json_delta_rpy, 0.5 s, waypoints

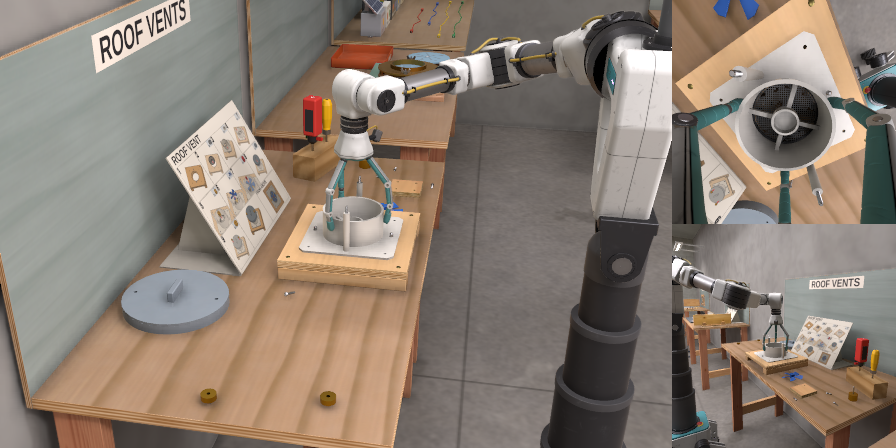R 531 -297 98, 1 1 -100, -53 85 0, 134, tips 0 -72 199, 66 39 199, -61 37 200. Base. Camera 217 1276 850, 20 -88 -43, -98 -22 0

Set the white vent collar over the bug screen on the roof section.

{"arm": {"position": {"x": -0.4, "y": 0.7, "z": -1.4}, "rotation": {"roll": 0.1, "pitch": 0.1, "yaw": 0.0}, "grip": 0.86, "thumb": {"thumb_x": 0.0, "thumb_y": -9.4, "thumb_z": 1.1}, "index": {"index_x": 5.4, "index_y": 2.9, "index_z": 0.1}, "middle": {"middle_x": -7.6, "middle_y": 3.5, "middle_z": 0.1}}}
